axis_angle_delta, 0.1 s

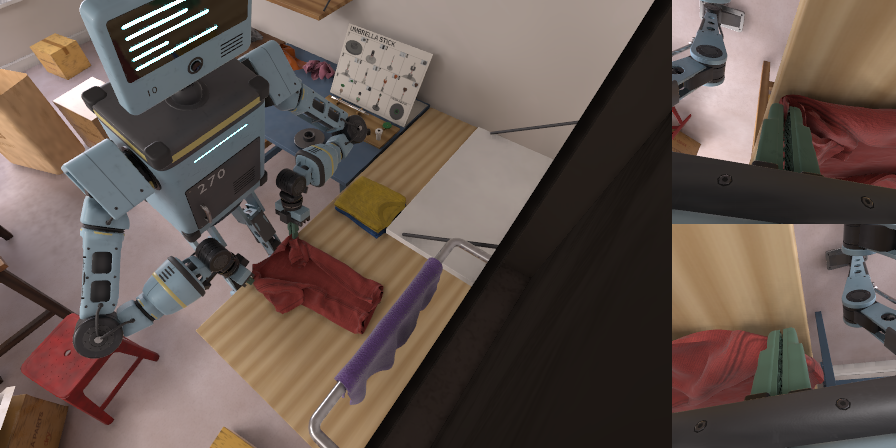R 230 -129 812, 9 24 -97, -100 0 -10, 1. L 221 86 813, 10 -25 -96, 99 6 9, 4. Base. Camera 813 -345 1854, -39 43 -81, 77 63 -4

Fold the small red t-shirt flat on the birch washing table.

right position: -0.8 -0.1 -0.1; rotation: 0.20 0.97 0.14 1.3; gripper: 1.6
left position: -0.8 0.1 -0.1; rotation: 0.10 0.92 -0.37 1.5; gripper: 1.9
